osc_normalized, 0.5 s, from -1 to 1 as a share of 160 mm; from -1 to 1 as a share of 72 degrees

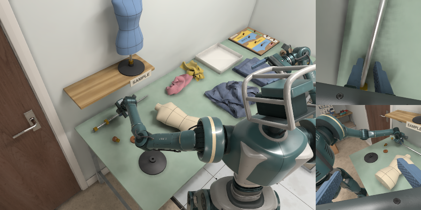R 389 -85 492, -31 87 -40, 94 35 3, 110. L 509 640 52, 34 38 -86, -61 -61 -51, 22. Base. Camera -475 447 1201, 68 -3 -74, -1 -100 4

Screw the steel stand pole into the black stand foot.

[0.000, 0.000, 0.000, 0.000, 0.000, 0.000, -1.00, 0.065, 0.047, -0.126, 0.003, -0.009, -0.007, 0.61, 0.000, 0.000, 0.000]
